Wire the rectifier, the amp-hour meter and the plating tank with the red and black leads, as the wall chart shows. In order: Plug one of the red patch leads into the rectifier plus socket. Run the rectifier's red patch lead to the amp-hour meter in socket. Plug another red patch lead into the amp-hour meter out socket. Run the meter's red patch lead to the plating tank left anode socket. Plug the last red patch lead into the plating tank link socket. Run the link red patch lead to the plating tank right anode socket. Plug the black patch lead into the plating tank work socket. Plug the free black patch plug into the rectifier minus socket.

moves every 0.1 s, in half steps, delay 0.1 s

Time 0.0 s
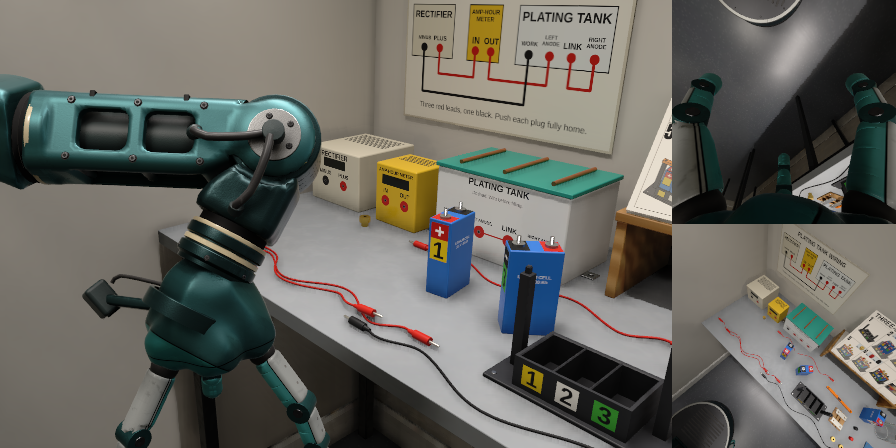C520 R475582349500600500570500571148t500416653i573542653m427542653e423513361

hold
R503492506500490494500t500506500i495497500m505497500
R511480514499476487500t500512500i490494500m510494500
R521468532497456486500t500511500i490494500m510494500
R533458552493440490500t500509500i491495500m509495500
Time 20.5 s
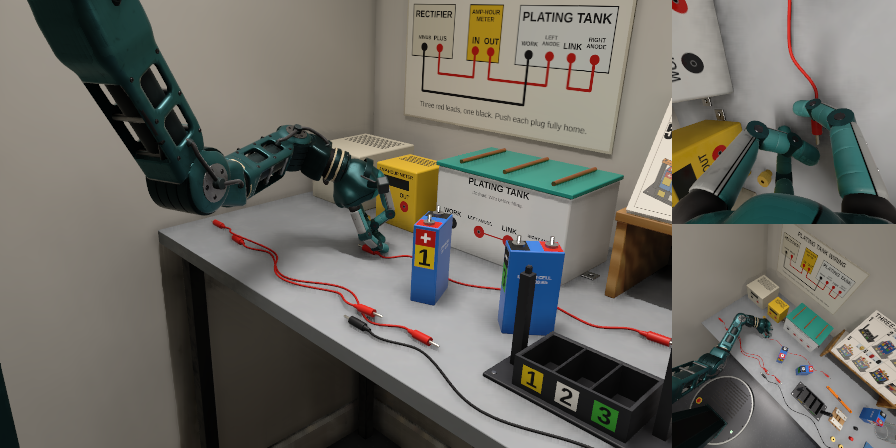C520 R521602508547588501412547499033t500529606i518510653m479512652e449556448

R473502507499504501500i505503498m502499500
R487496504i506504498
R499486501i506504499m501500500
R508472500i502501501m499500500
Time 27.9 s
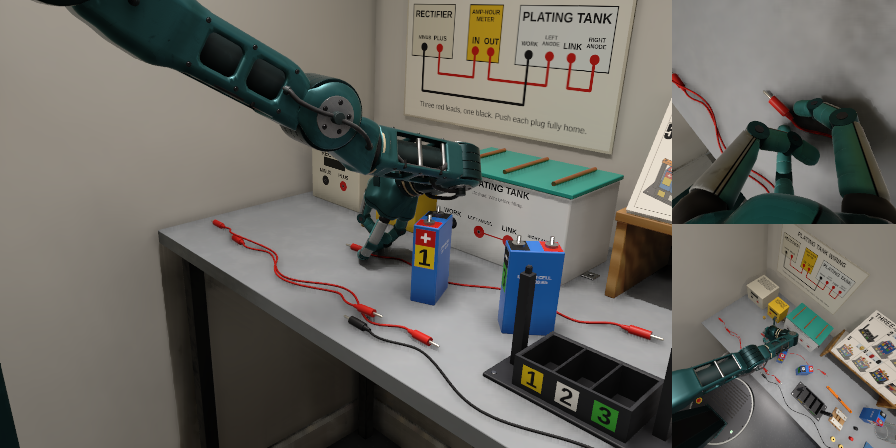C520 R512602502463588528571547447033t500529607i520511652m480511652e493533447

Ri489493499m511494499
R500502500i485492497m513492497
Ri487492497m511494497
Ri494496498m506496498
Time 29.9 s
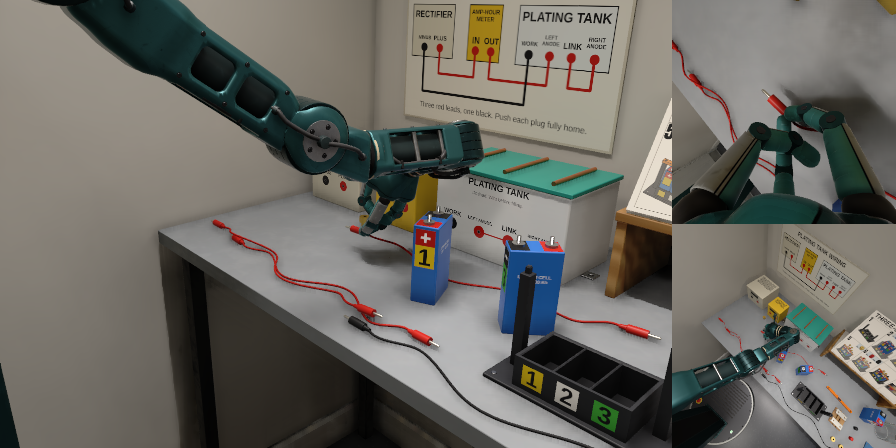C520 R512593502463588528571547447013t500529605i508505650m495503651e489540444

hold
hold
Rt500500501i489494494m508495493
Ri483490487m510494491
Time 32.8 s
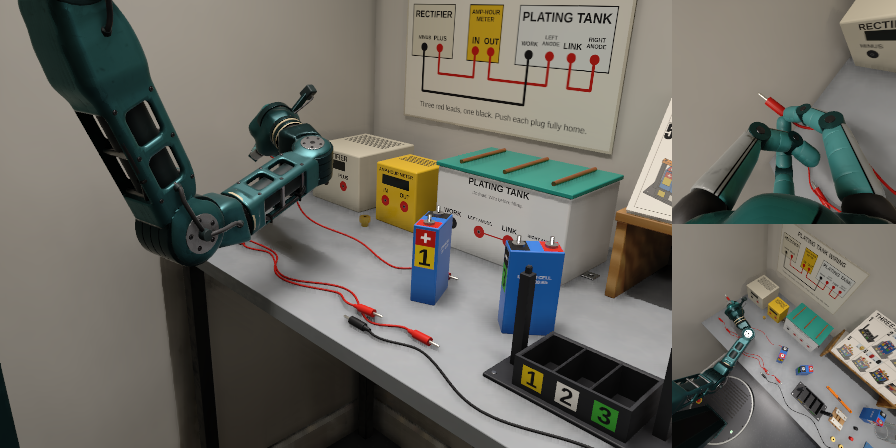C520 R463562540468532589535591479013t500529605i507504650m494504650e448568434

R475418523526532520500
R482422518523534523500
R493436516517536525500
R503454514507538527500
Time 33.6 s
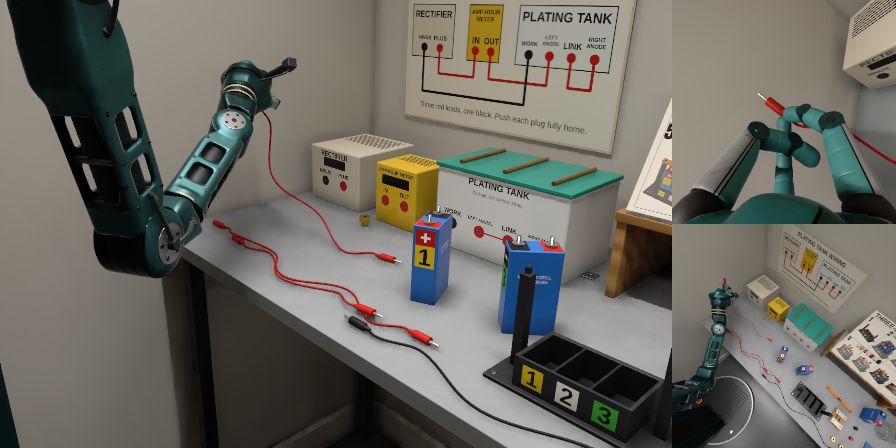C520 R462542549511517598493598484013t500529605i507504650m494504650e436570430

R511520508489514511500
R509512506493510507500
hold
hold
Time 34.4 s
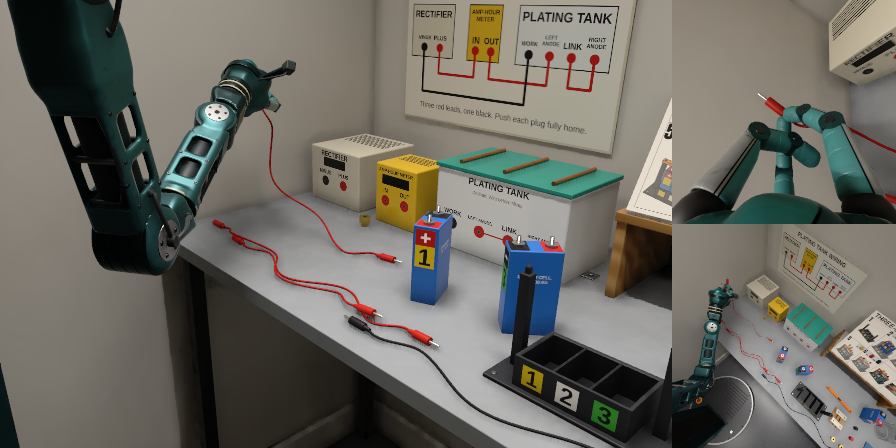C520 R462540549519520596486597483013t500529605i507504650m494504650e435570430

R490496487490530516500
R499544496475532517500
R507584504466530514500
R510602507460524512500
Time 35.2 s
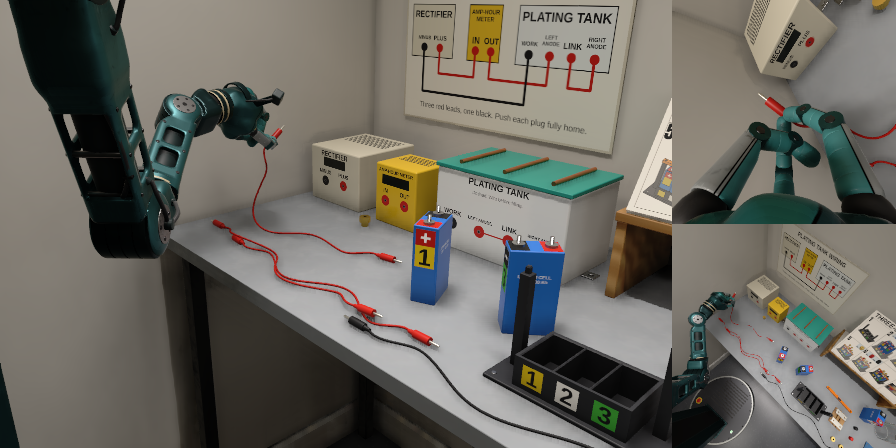C520 R468568549542564565455576454013t500529605i507504650m494504650e432567441

R572570532466516523500
R578568526468516519500
R575568518470514516500
R564560512473512513500
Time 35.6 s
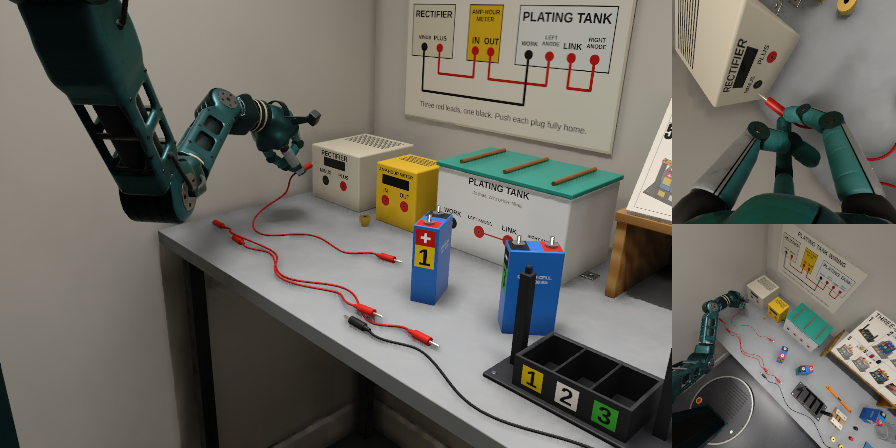C520 R481582554538581545441559445013t500529605i507504650m494504650e437561453

R550546510479510510500
R533528507489508506500
R518514504494504503500
R507504501
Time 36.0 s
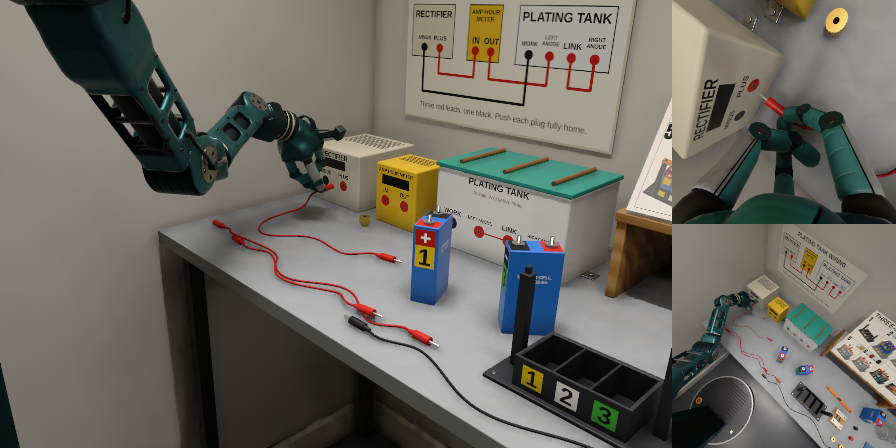C520 R491591556535588531434547442013t500529605i507504650m494504650e443554463

hold
hold
R499504504
R500510508
R504508510
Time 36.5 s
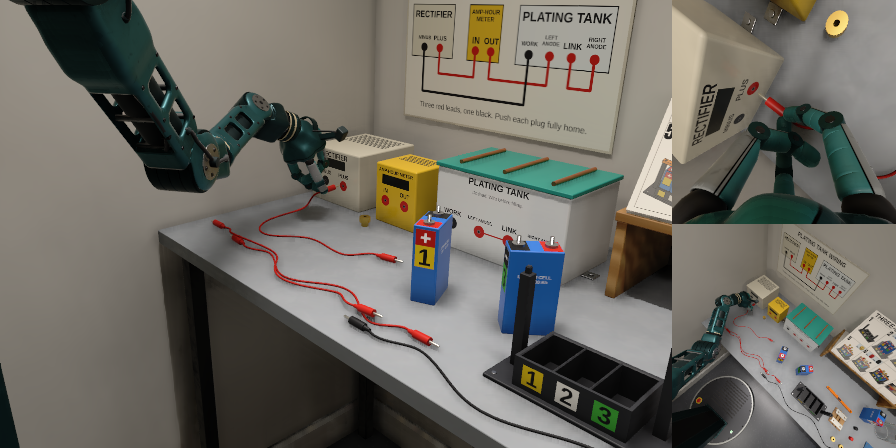C520 R491592556535588531433547442013t500529605i507504650m494504650e443553464

R509502508
R510500507
R507498507
R507498507
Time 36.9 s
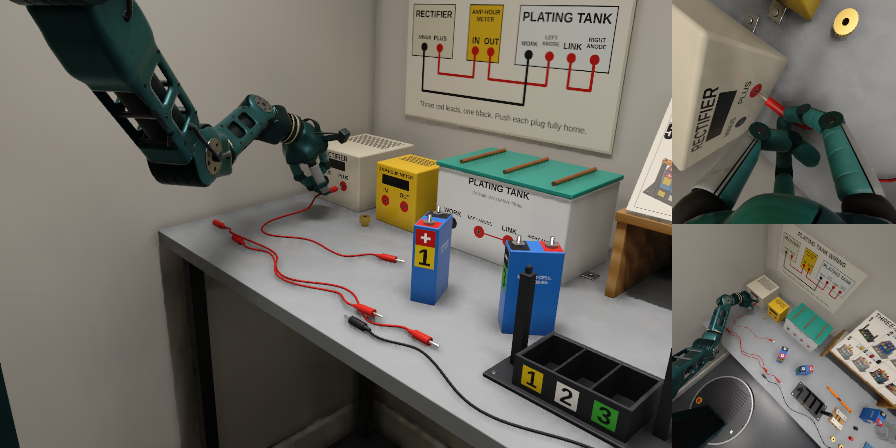C520 R492593558535588531434547442013t500529605i507504650m494504650e444552466

R506498506
R504500501
hold
hold
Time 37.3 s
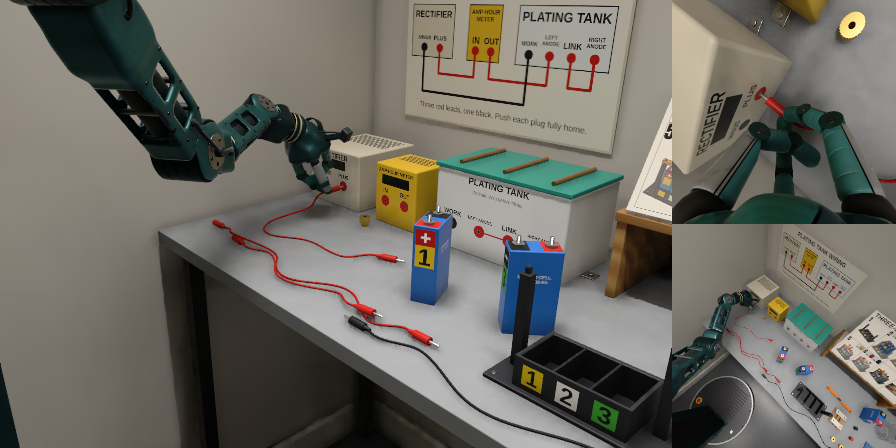C520 R494593559535588531434547442013t500529605i507504650m494504650e445550467

hold
R501494501
R501490501
R504490504
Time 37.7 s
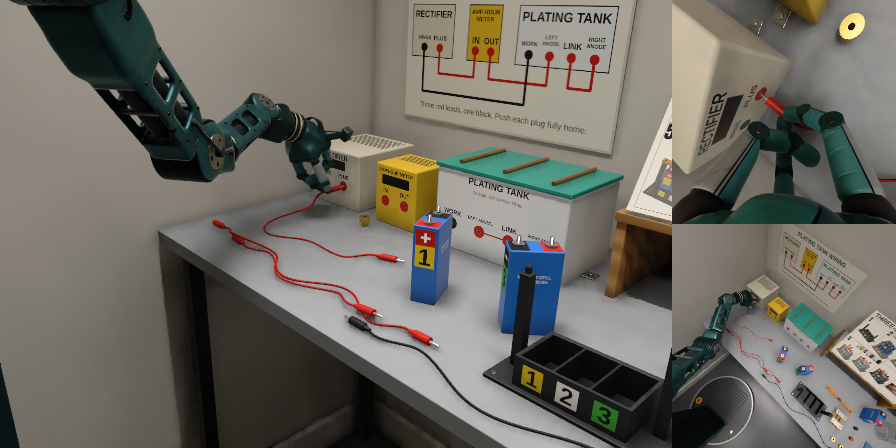C520 R494592559535588531433547442013t500529605i507504650m494504650e445550467

R509494506
R510498507
R510500507
R507506504
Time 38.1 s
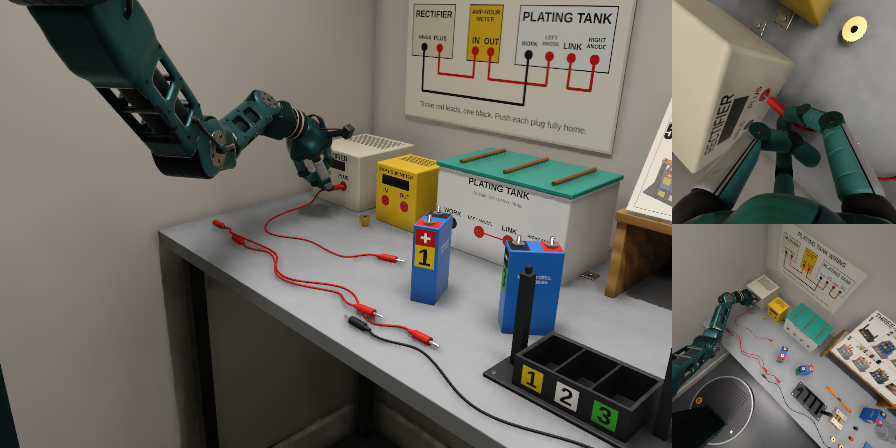C520 R494591560535589531433546442013t500529605i507504650m494504650e445549468

R501512501
R500508500
hold
hold
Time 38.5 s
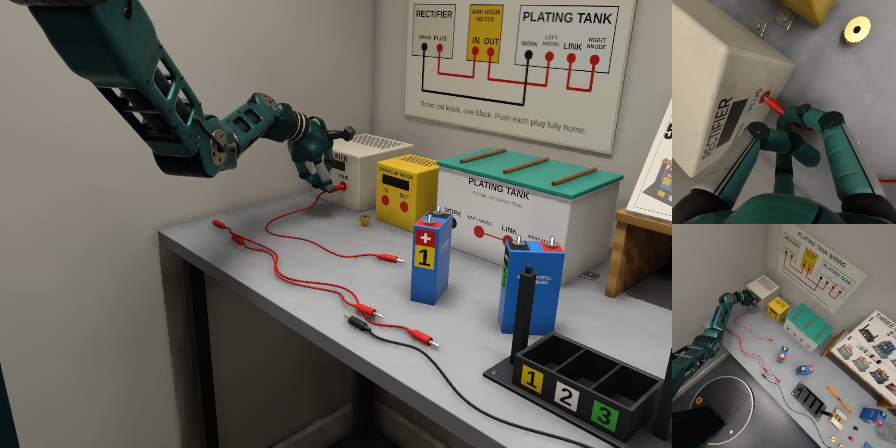C520 R495592560535588531434547442013t500529605i507504650m494504650e446549468

hold
Rt500500502i501501498m495503500
Rt500500501i509505499m491505499
Rt500500499m491505499
R500502500t500500499i509505499m490506500
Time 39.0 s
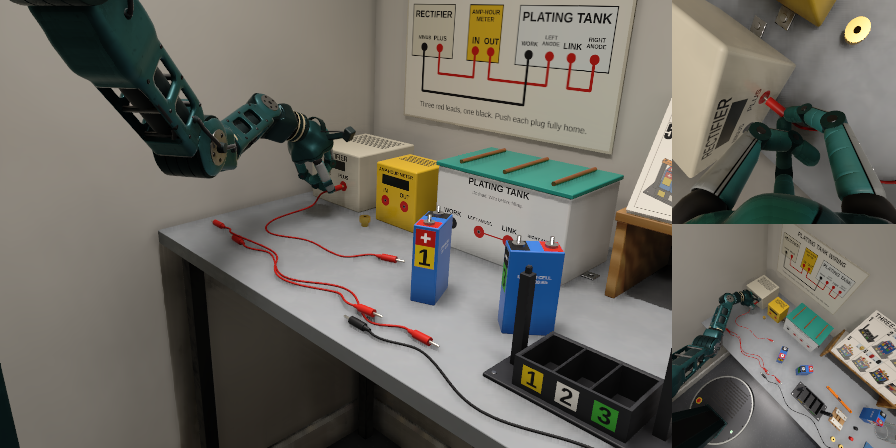C520 R495593560535588531434547442016t500529606i509505648m491505649e446549468

Ri506504502m494504503
Rt500500501i502501503m498501503
Ri499499504m501499503
Rt500500501
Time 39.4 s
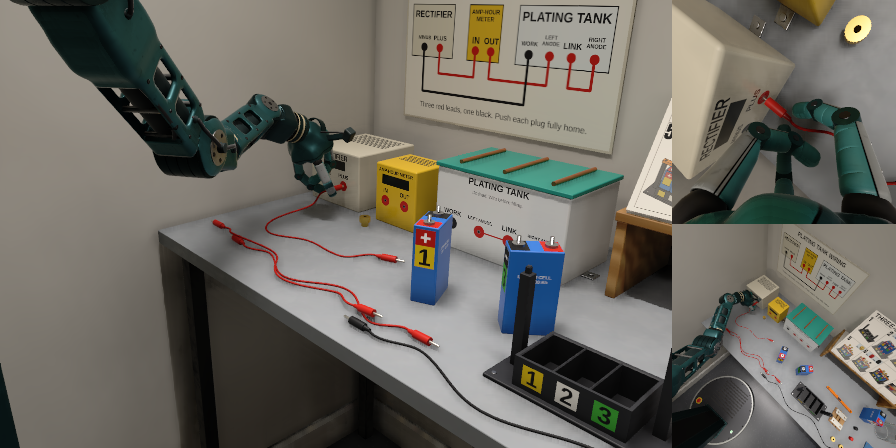C520 R495593560535588531434547442031t500529605i518510650m482510651e446549468

Rt500500501
hold
hold
Ri484491493m516491493
Ri482490490m518490490
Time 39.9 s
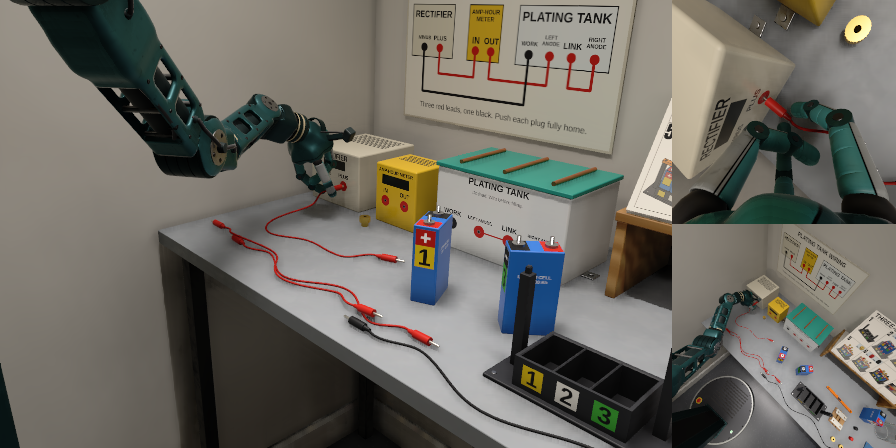C520 R495593560535588531434547442027t500529606i516509652m484509652e446549468

Ri483490490m518490490
Ri482490486m518490486
hold
hold
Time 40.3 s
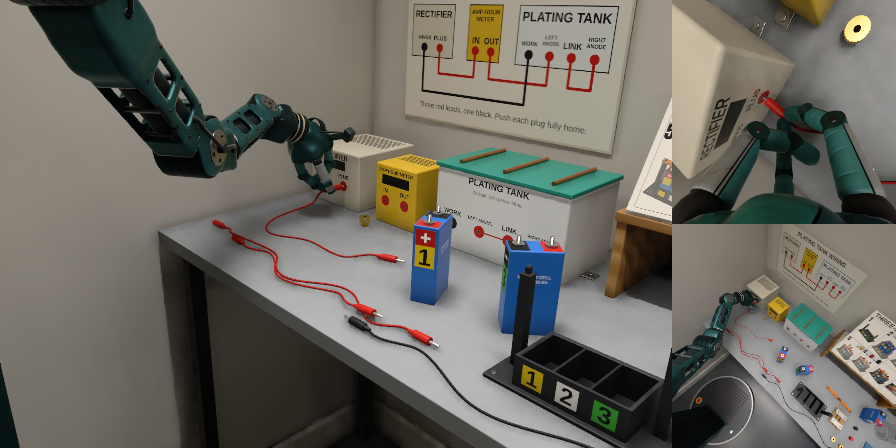C520 R495593560535588531434547442015t500529607i508505649m492505649e446549468

Ri483490488m517490488
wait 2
R504500504
R510498507
R514496511
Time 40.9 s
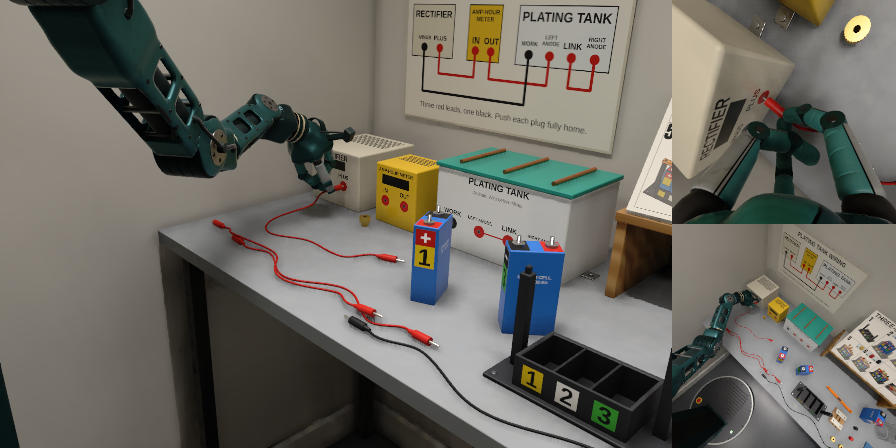C520 R495593560535589531433547442014t500529607i507504648m493504648e446549468

R518496515t500500499
R518496515t500500498
R518494515
R517492517
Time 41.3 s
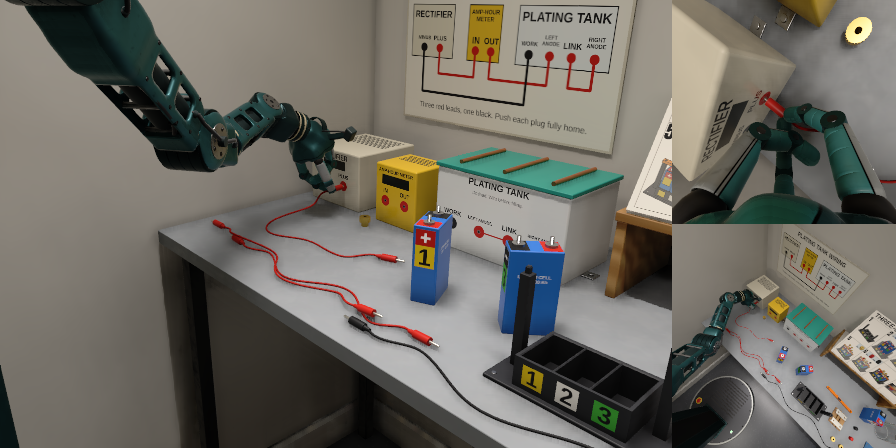C520 R495593560534589530433546441014t500529606i507504648m493504648e447547470

R517492517t500500501
R513496513
R514498514
R514502514
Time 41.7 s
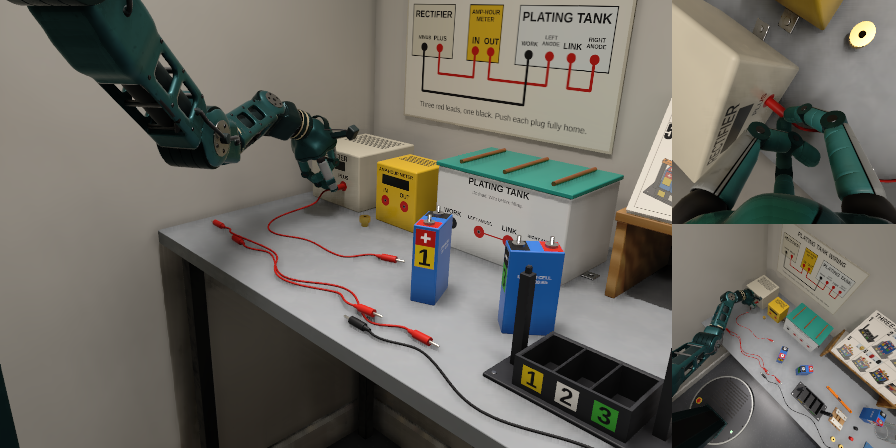C520 R496592561534589530433545441014t500529605i508504648m493504648e447546470

R516504513
hold
R514500514
hold
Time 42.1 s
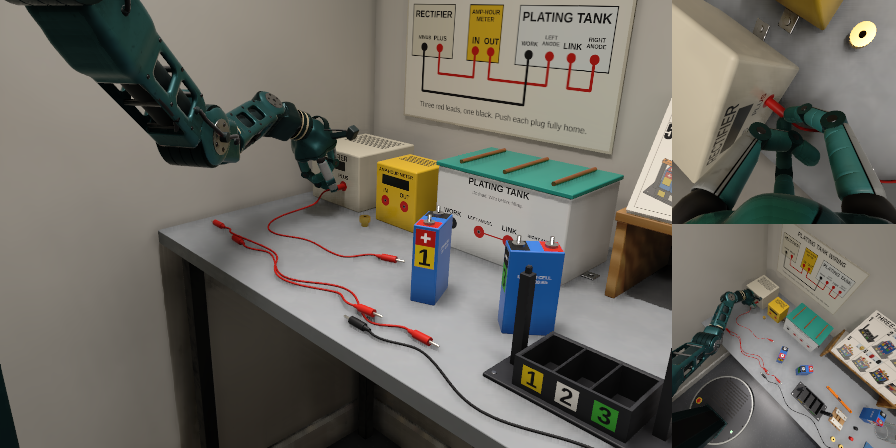C520 R496592561534589530433546441014t500529606i508504648m493504648e447546471

hold
R516496513
R516492513
hold
R517496511
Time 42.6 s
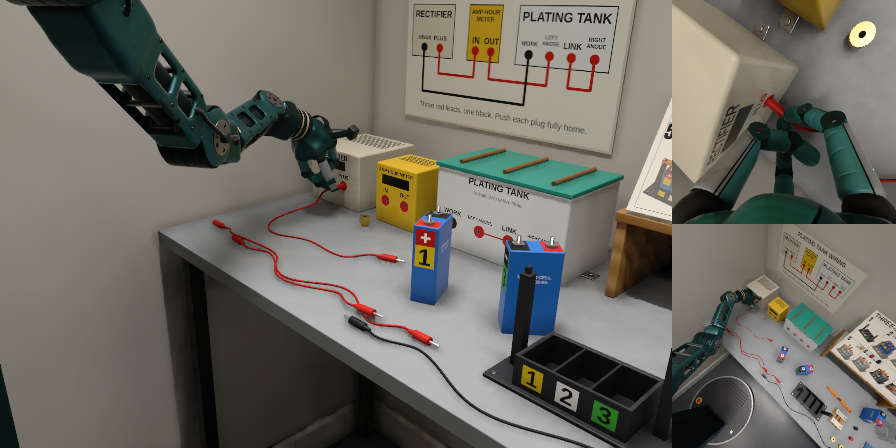C520 R496592561534589530433545441014t500529606i508504648m493504648e447546471

R517498511
R517502511
R516504513
R514504514
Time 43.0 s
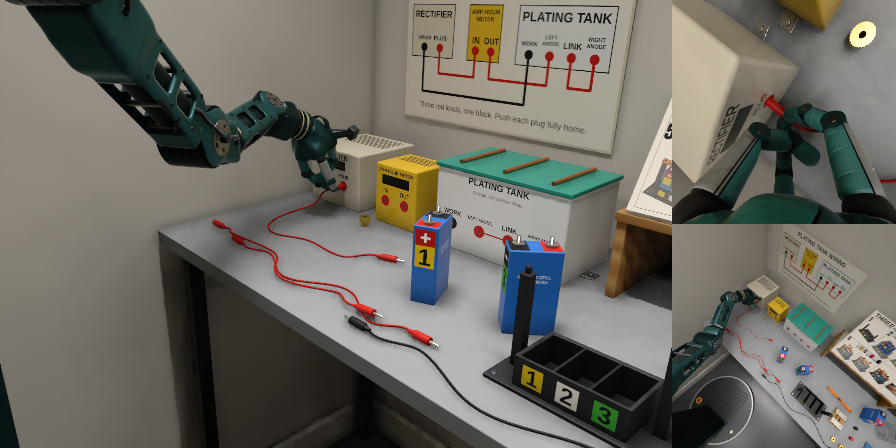C520 R496592561534589530433546441014t500529606i508504648m493504648e447546470

R513502515
R513500515
R513498515
R513496515
R514498514
R516498513
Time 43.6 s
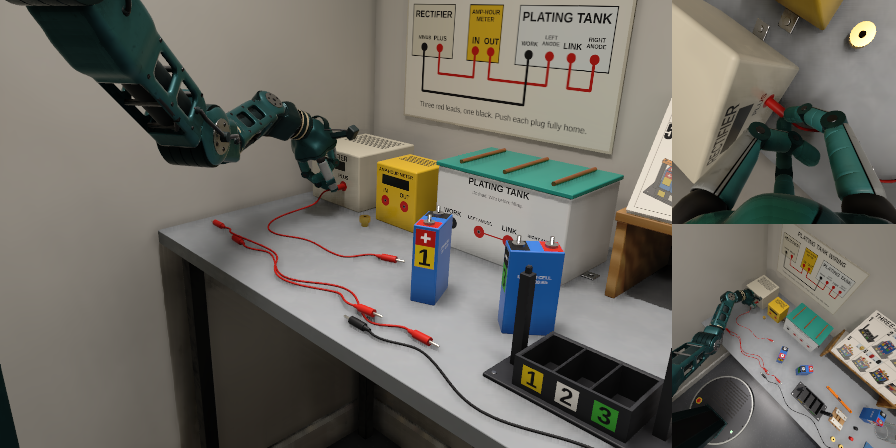C520 R496592561534589530433545441014t500529606i508504648m493504648e447546471

R516500513
hold
hold
hold
R510500510
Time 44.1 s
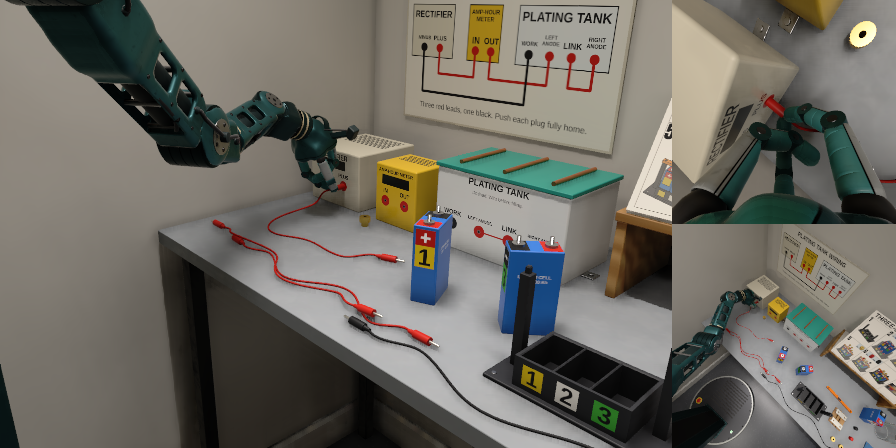C520 R496592561534589530433546441014t500529606i508504648m493504648e447546471

R504500504
R501500501
R497502497
hold
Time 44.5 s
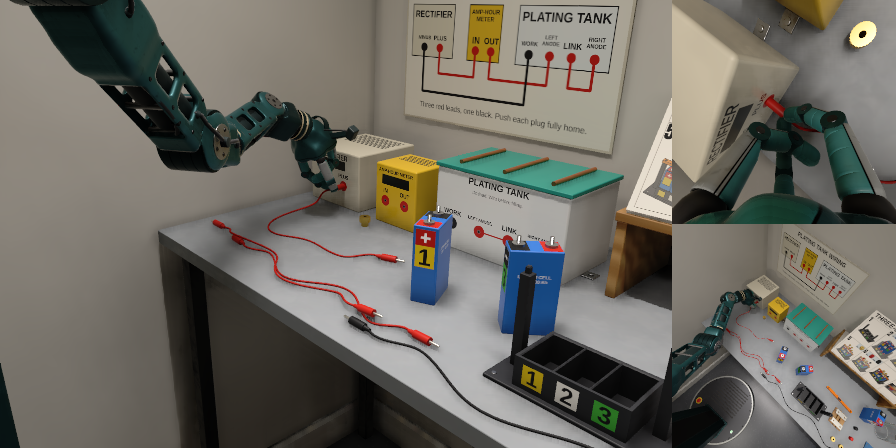C520 R496592561535589531433546442014t500529606i507504648m493504648e447547469

hold
hold
hold
Rt500500501i501500499m499501499
Rt500500499i509505499m491505499
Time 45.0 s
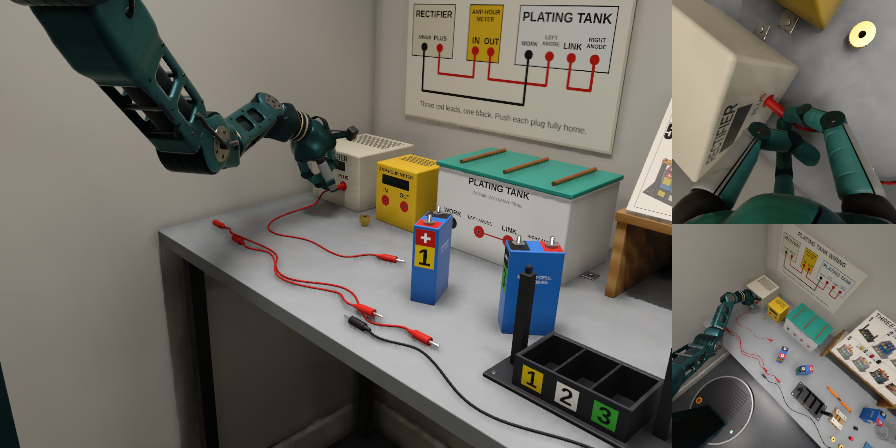C520 R496592561535588531434547442014t500529606i507504648m493504648e446548469

hold
Ri509505499m491505499
Ri508505503m492505503
Ri504502504m496502504
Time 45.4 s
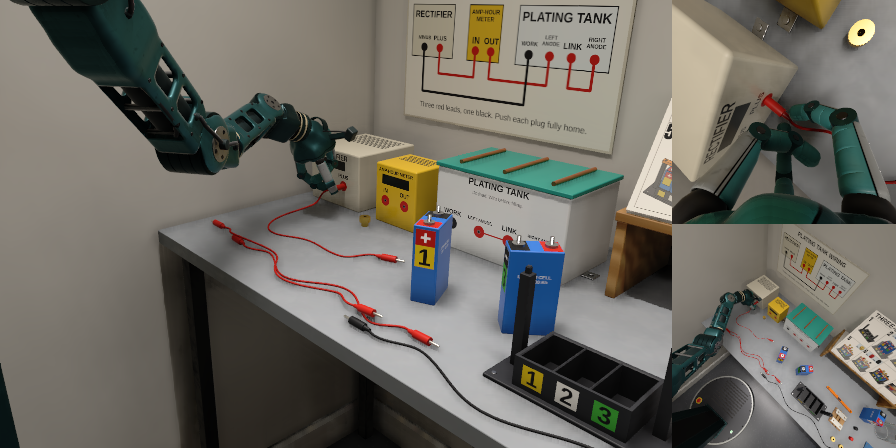C520 R496593561535588531434547442026t500529605i515509647m485508647e446548469

Rt500500501i500500504m500500504
Rt500500502i498499503m502499503
hold
hold
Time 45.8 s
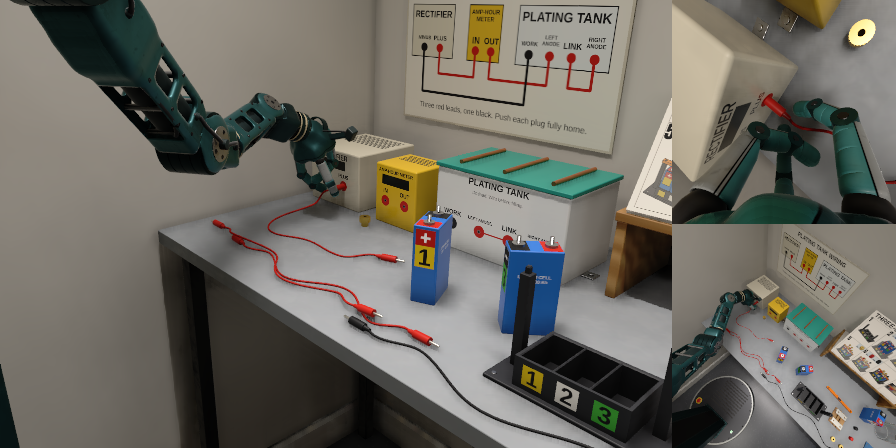C520 R496593561535588531434547442031t500529606i518510651m482510651e446548469

hold
R487484490493498482500
R473468479486494463500
R467466468477488444500
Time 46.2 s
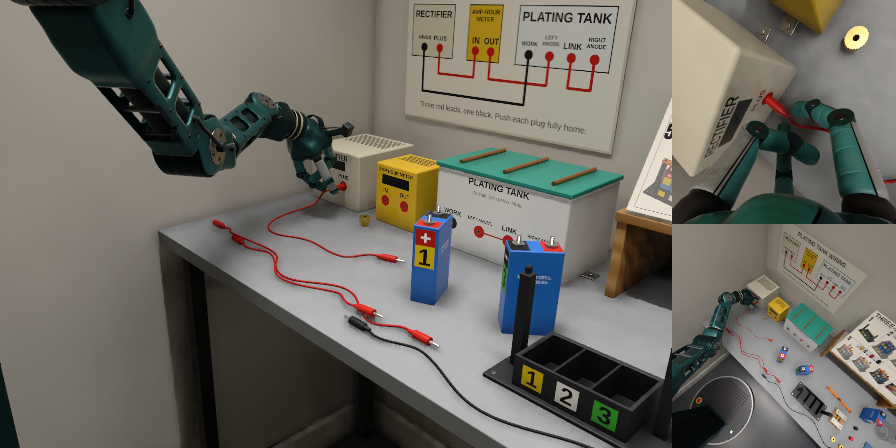C520 R495590559542586529439550439030t500529607i517510652m483510652e445549468

R472468461471486429500
R477470458470484422500
R484470459470480422500
R494476460469476424500
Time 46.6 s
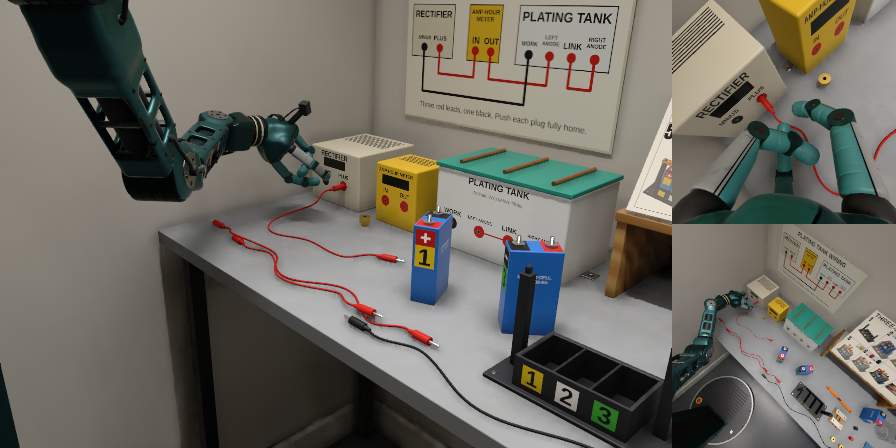C520 R490583551577560521475559423029t500529607i517510652m483510652e436556461

R500482463467472425500
R508494466463466429500
R517508466459462437500
R527520467454458444500
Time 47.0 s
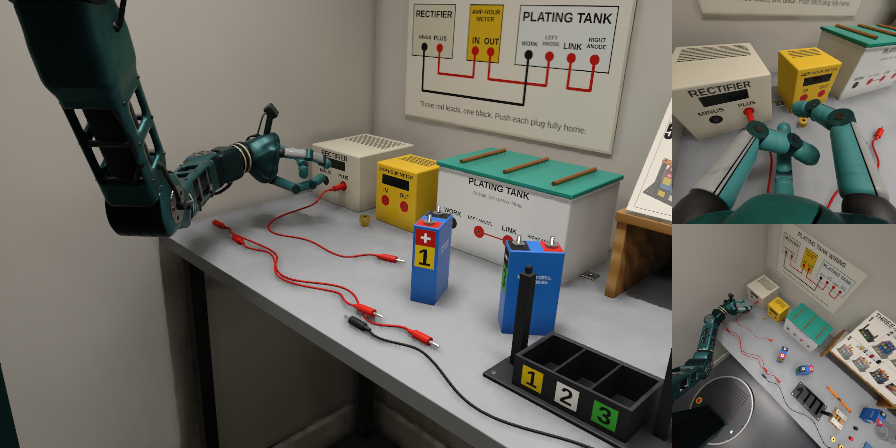C520 R491578544593520530521539410029t500529607i517510652m483510652e434564448

R531526472453456448500
R528524477460462461500
R521520484469470475500
R518512490477472480500
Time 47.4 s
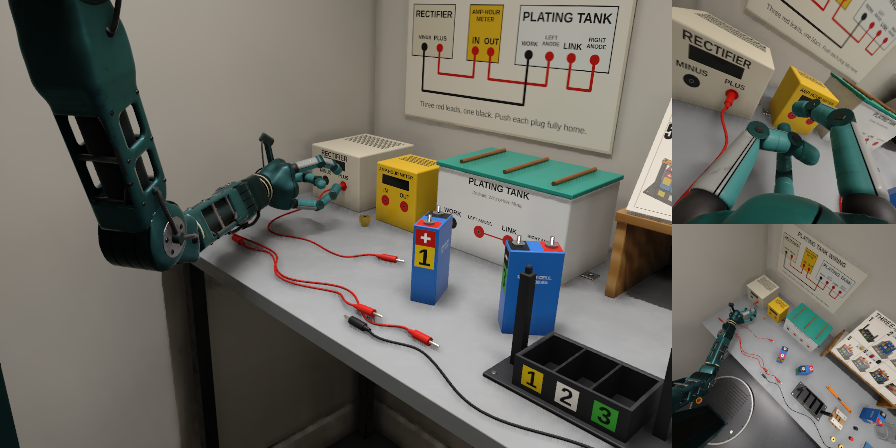C520 R497583539585503553553499415029t500529607i517510652m483510652e437570433

R517510491477474480500
R520504489474464472500
R524500484467450462500
R523492483464442456500
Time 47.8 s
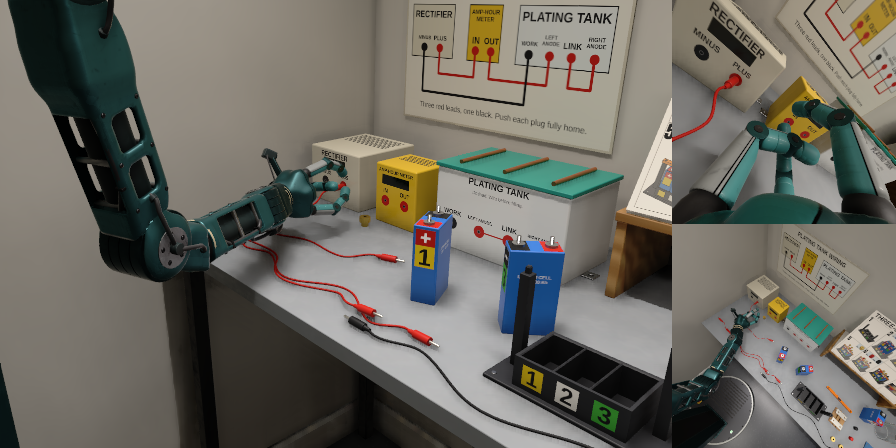C520 R500584537570500571568472433029t500529607i517510652m483510652e439571428

R518484484464442451500
R515488482463442449500
R514492480462444448500
R515500479460446446500
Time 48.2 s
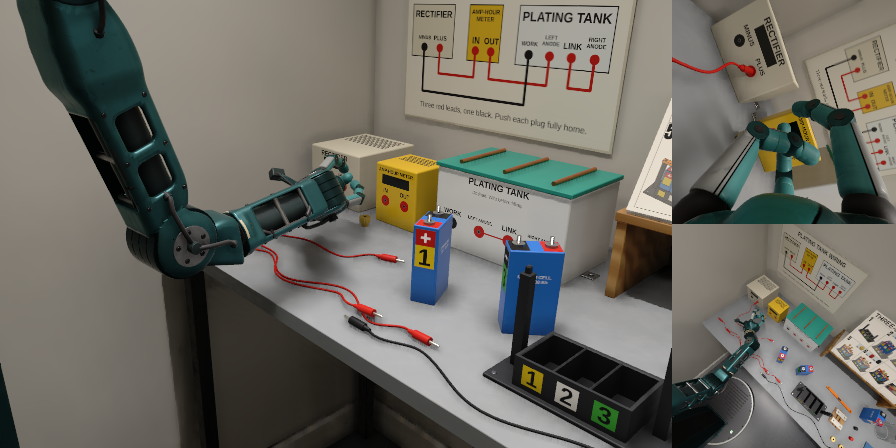C520 R503582534534502594571434476029t500529607i517510652m483510652e447569428

R520506477457448446500
R522514474453452448500
R524518473449454449500
R525520472446456449500
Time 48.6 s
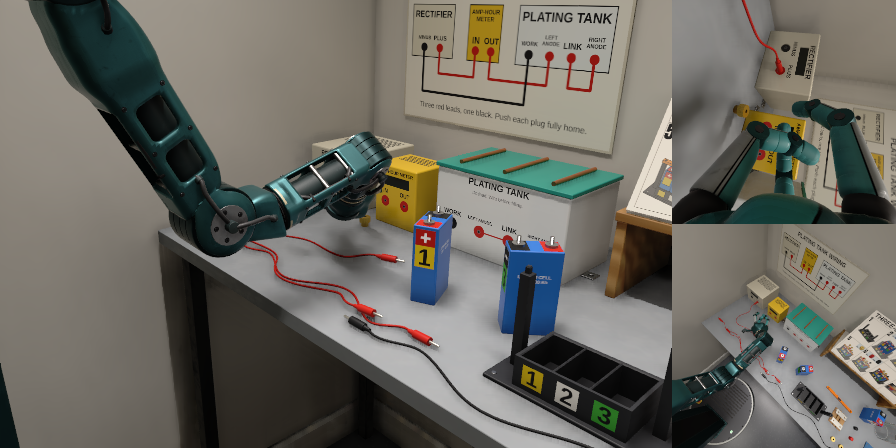C520 R506585528503526597540411522029t500529607i517510652m483510652e459564434

R527520470443458449500
R525520472442460451500
R524518473442462451500
R520514474440460449500
